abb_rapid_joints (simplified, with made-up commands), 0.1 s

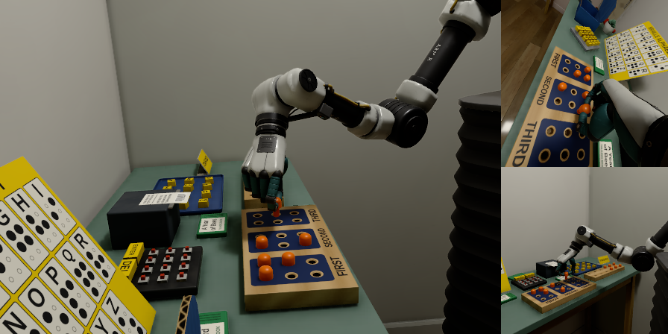R joints 27 12 90 36 -88 -39, 545 -231 77, 0 -1 -100, 72 69 -1, 8, tips 18 31 106, 18 62 108, 6 45 64, -10 41 58, -22 41 53. Torso joints 414. Base. Camera 945 370 365, -49 -83 -27, -85 52 -6
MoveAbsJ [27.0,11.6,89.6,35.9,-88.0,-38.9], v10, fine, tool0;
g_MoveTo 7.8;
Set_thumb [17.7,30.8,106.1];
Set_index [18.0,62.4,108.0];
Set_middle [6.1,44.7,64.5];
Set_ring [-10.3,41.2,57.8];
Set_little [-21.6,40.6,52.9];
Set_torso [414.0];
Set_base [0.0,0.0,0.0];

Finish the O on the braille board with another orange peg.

MoveAbsJ [27.7,8.5,88.1,33.3,-87.7,-39.9], v200, fine, tool0;
g_MoveTo 0.0;
Set_thumb [17.7,31.7,104.9];
Set_index [18.7,57.8,106.2];
Set_middle [6.1,44.2,64.9];
Set_ring [-10.0,41.0,58.0];
Set_little [-21.1,40.6,53.0];
Set_base [-0.1,0.0,0.0];
